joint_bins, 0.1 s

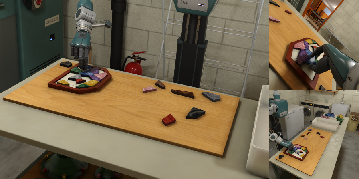R joints 69 89 -101 115 -137 12 -143, 469 -320 52, 23 10 -97, 91 34 25, 25, tips 15 27 124, 24 66 125, 6 67 125, -10 42 60, -21 40 55. Torso joints 745. Base. Camera 1771 382 656, -85 -31 -43, -37 93 7

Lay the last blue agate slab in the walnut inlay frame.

127 127 128 127 125 128 131 26 128 128 128 128 128 128 128 128 128 128 128 128 128 128 128 128 128 128 128
